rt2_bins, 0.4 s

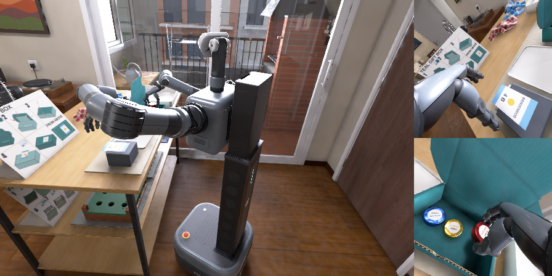R 644 -211 98, 0 1 -100, 88 47 0, 48, tips 16 14 124, 26 79 125, 6 80 125, -15 74 121. L 467 298 184, 0 0 -100, -100 -1 0, 96, tips 17 13 122, 29 -106 123, 6 -107 125, -18 -107 121. Base. Camera -350 801 679, 41 -75 -52, -87 -50 4

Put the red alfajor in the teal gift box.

0 127 128 84 128 128 128 166 128 128 128 128 128 128 128 128 128 128 128 128 128 128 128 128 128 128 0 128 128 128 128 128 128 128 128 128 128 128 128 128 128 128
